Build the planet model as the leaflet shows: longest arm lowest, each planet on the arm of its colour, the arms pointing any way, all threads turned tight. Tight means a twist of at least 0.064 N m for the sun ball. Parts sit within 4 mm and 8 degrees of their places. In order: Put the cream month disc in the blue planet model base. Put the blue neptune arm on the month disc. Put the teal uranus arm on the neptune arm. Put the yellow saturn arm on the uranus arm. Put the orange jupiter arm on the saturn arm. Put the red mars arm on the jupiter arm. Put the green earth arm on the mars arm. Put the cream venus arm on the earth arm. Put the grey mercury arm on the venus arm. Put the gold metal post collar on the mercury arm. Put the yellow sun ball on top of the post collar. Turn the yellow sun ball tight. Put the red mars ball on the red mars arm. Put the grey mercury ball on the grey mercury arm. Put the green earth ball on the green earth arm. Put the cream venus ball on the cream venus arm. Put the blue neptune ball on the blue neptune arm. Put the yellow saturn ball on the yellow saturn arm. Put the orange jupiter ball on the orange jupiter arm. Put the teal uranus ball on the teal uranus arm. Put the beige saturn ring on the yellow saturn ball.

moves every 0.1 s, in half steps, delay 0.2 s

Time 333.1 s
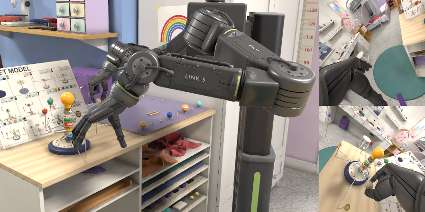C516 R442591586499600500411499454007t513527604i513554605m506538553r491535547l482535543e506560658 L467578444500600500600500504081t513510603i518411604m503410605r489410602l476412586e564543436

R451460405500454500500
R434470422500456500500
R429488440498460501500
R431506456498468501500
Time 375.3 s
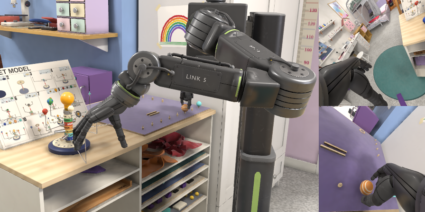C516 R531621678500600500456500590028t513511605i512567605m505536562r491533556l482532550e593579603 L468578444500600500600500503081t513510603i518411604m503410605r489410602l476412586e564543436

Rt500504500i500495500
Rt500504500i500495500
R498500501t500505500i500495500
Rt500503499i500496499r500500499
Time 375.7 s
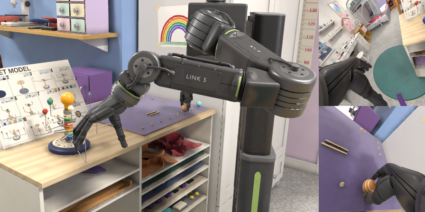C516 R531622677500600500456500590021t513516605i513562605m505536562r491533556l482532550e594579603 L468578444500600500600500503081t513510603i518411604m503410605r489410602l476412586e564543436

Rt500508498i501492498m500500498r500500498l500501499
Rt501513497i502487497m500500497r500500497l501500498
Rt501514497
Rt501514497i501487497m500500497r500500497l501501498
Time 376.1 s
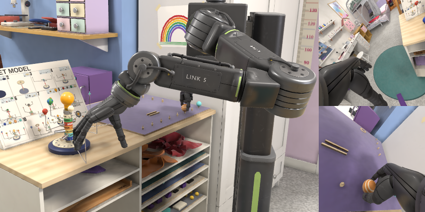C516 R531622677500600500456500590019t513517604i513560605m505536562r491533555l482533550e594579603 L468578444500600500600500503081t513510603i518411604m503410605r489410602l476412586e564543436

R498494501i501487497m500500497l501500498
R498484501499498498500r500500498
R490472498499492498500m500500497r500500498l500500498
R475466492499482498500
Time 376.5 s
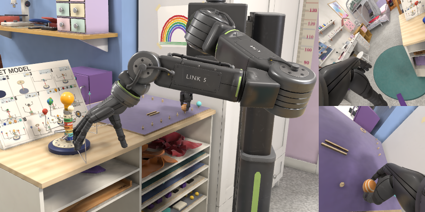C516 R531622677500600500456500590017t513518604i512559605m505536558r492534552l483533547e594579603 L468578444500600500600500503081t513510603i518411604m503410605r489410602l476412586e564543436

R450462484500472500500
R421462475500462500500m500500498r500501498l500501498e516478578
R399464464498456501500e508476603
R385468456497452500500e493482613
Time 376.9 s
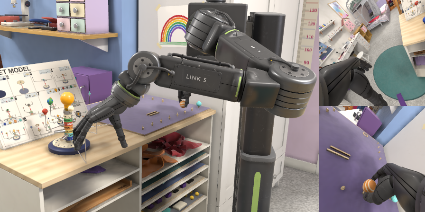C516 R528617676500600500449501586017t512518604i512559605m505536555r492533550l482533545e595578607 L468578444500600500600500503081t513510603i518411604m503410605r489410602l476412586e564543436

R379470450497452500500m500501499r500501499l500501499e472492613
R377472444497450500500e453502605
R378472438497450500500e436510595
R380472431498450501500e429502602
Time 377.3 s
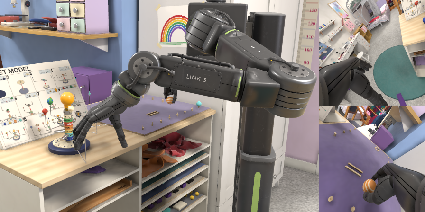C516 R510612670501600500429501571017t512518604i512559605m505537554r492534548l482534544e595575624 L468578444500600500600500503081t513510603i518411604m503410605r489410602l476412586e564543436

R383470426498450501500r500501499e424478621
R388470419498450501500e416462630
R393470413498452501500e402452629
R396470407498452501500e388450618
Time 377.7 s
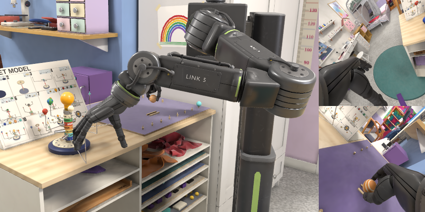C516 R491607660501600499413501549018t512518604i512559605m505537553r492535548l482535543e584575641 L467578444500600500600500503081t513510603i518411604m503410605r489410602l476412586e564543436

R400470403498452501500e378456597
R403468401497454503500e370464575
R407468398497454503500e367478550
R408468397497456503500e365488530
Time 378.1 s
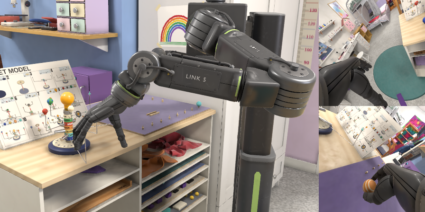C516 R473602645501600500403501524018t512518604i512559605m505537553r492536547l482535543e567568660 L467578444500600500600500503081t513510603i518411604m503410605r489410602l476412586e564543436

R411468394498456504500e367496510
R413468390497456505500e367494500
R418468386497456505500e367488491
R424466381497456505500e371488480
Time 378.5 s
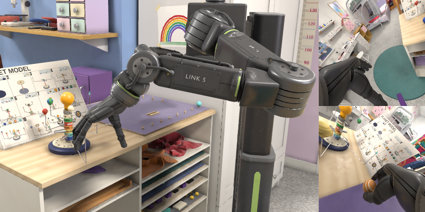C516 R458598628501600500400501499018t512518604i512559605m505537553r492536547l482535543e545566667 L467578444500600500600500504081t513510603i518411604m503410605r489410602l476412586e564543436

R434466378497456503500e376486471
R444466372497454503500e380484463
R458466366497454503500e383474463
R472468361498454501500e389470458
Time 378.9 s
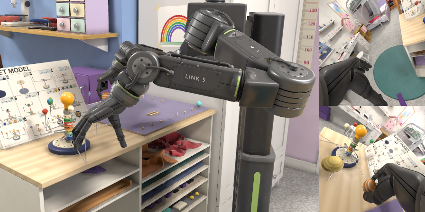C516 R445593610499600499403499475018t512518604i512559605m505537553r492536547l482535543e524565664 L467578444500600500600500503081t513510603i518411604m503410605r489410602l476412586e564543436

R487470360498456501500e393466454
R500472357500458500500e400464446
R512478359500462500500e407468439
R519484361500464500500e415468436
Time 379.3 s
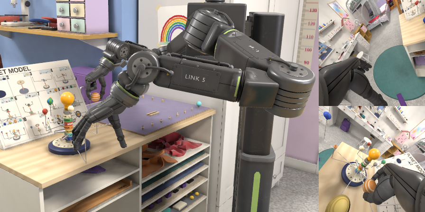C516 R439588588500600498413499452018t512518604i512559605m505537553r492536547l482535543e505561657 L467578444500600500600500504081t513510603i518411604m503410605r489410602l476412586e564543436

R524492373501468502500e426474434
R525496390501474502500e440484435
R522500414500482500500
R519502439500488500500
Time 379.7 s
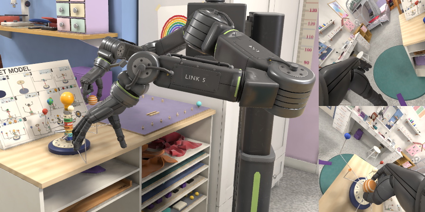C516 R441586565500600499424500435018t512518604i512559605m505537553r492536547l482535543e491556648 L467578444500600500600500504081t513510603i518411604m503410605r489410602l476412586e564543436

R512502464
R507500481500496500500
hold
hold
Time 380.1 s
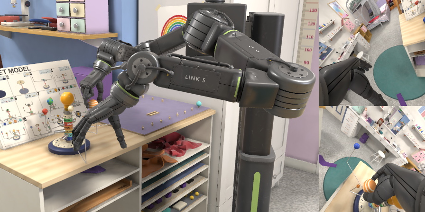C516 R443586553500600500430500429018t512518604i512559605m505537553r492536547l482535543e486555640 L467578444500600500600500503081t513510603i518411604m503410605r489410602l476412586e564543436

hold
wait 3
R505498503
hold
R505498503
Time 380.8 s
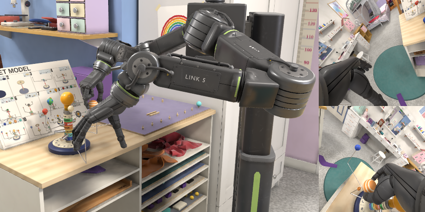C516 R444586552500600500431500428018t512518604i512559605m505537553r492536547l482535543e485556639 L467578444500600500600500503081t513510603i518411604m503410605r489410602l476412586e564543436

hold
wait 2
R509500498497500497500e498494501
R515502496498500494500e496490501
R519502495496500493500e494486502
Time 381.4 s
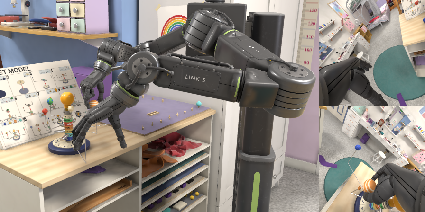C516 R444586552500600500430500428018t512518604i512559605m505537553r492536547l482535543e485556639 L467578444500600500600500503081t513510603i518411604m503410605r489410602l476412586e564543436

R519502495498500491500e493488501
R513502497498500494500e494490502
hold
hold
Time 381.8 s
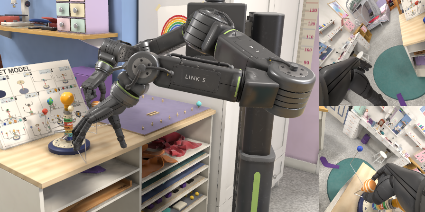C516 R446587551504600499430502428018t512518604i512559605m505537553r492536547l482535543e485554640 L467578444500600500600500503081t513510603i518411604m503410605r489410602l476412586e564543436

hold
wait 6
R503502503t502513498
R503506503
R501508502
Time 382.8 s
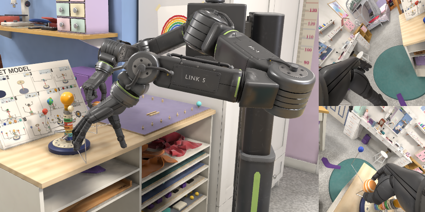C516 R447587551505600498431502428018t512518604i512559605m505537553r492536547l482535543e484553640 L467578444500600500600500503081t513510603i518411604m503410605r489410602l476412586e564543436

R503510500
R503512500
R504512502
R503510503
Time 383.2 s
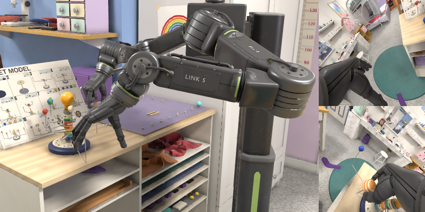C516 R447588551505600498431502428018t513518605i512559605m505537553r492536547l482535543e484554640 L467578444500600500600500503081t513510603i518411604m503410605r489410602l476412586e564543436

R503508503
hold
R501504502
hold
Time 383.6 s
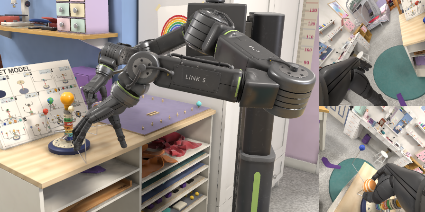C516 R447590551505600498431502428017t513518605i512558605m505537553r492536547l482535543e485555640 L467578444500600500600500503081t513510603i518411604m503410605r489410602l476412586e564543436

hold
R501488502
R503478503
R501470502
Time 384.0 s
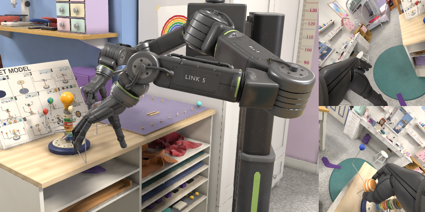C516 R447590551505600498431502428017t514519605i512558605m505537553r492536547l482535543e485555640 L467578444500600500600500503081t513510603i518411604m503410605r489410602l476412586e564543436

R501472502
R503480500
R503490503t500513497
R497496505501500504500
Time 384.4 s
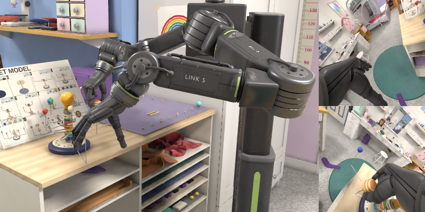C516 R447586551505600498430502428017t514518605i512558605m505537553r492536547l482535543e484553640 L467578444500600500600500503081t513510603i518411604m503410605r489410602l476412586e564543436

R489502509502500506500
R486504509504500507500
R486504509504500507500
hold
